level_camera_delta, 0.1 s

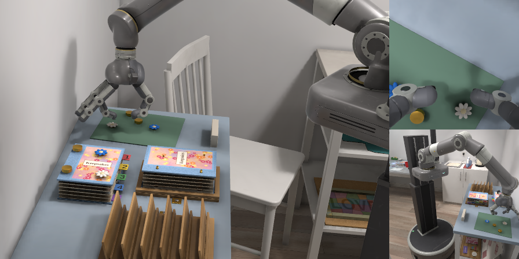R -147 806 1652, 2 98 -19, -95 -4 -30, 41, tips 0 -34 158, 30 124 158, 0 31 160, -30 124 157. Base. Camera 866, 3 45 89, 100 -7 0

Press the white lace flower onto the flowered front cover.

R489504511504463504501t500500500i500501499m500501500r500501500 B500500500
